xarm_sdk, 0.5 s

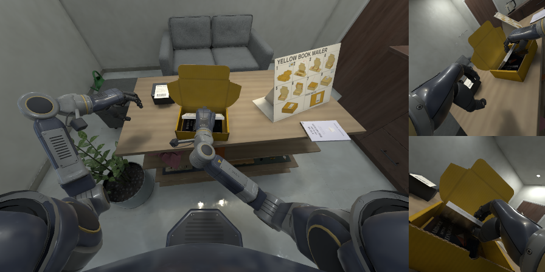R 537 10 92, 71 -4 -70, 70 -4 71, 11, tips 15 35 123, 23 61 125, 5 61 125, -10 43 56, -22 41 51. L 494 280 171, 31 -28 -91, -67 61 -42, 52, tips 15 -13 124, 23 -80 125, 6 -80 125, -10 -40 66, -22 -39 60. Base. Head 0 54. Camera 105 1 552, 58 0 -82, 0 -100 0
right.set_servo_cartesian([537.2, 9.9, 92.4, 134.5, 0.1, 86.6])
right.set_gripper_position(98)
right.move_thumb(14.5, 35.3, 122.8)
right.move_index(23.1, 61.5, 125.1)
right.move_middle(4.6, 61.2, 124.9)
right.move_ring(-10.4, 43.3, 55.8)
right.move_little(-22.2, 41.3, 51.0)
left.set_servo_cartesian([494.5, 280.0, 171.4, -155.3, -0.2, -132.2])
left.set_gripper_position(461)
left.move_thumb(14.7, -13.0, 123.9)
left.move_index(23.4, -79.7, 125.4)
left.move_middle(5.9, -80.4, 125.2)
left.move_ring(-9.9, -40.4, 65.8)
left.move_little(-21.6, -39.3, 59.5)
base.move(0.0, 0.0, 0.0)
head.move(0.0, 54.5)

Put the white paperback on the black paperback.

right.set_servo_cartesian([535.1, 9.9, 84.7, 142.7, 0.0, 86.7])
right.set_gripper_position(341)
right.move_thumb(15.3, 17.5, 123.7)
right.move_index(23.1, 71.8, 125.1)
right.move_middle(6.0, 72.2, 124.8)
right.move_ring(-9.8, 40.3, 61.9)
right.move_little(-21.2, 39.4, 56.2)
left.set_servo_cartesian([494.6, 280.1, 171.4, -155.3, -0.1, -132.2])
left.move_thumb(14.7, -13.1, 123.9)
left.move_index(23.4, -79.9, 125.4)
left.move_middle(6.0, -80.6, 125.3)
left.move_ring(-10.0, -40.5, 65.5)
left.move_little(-21.3, -39.4, 59.1)
base.move(-0.1, 0.0, 0.0)
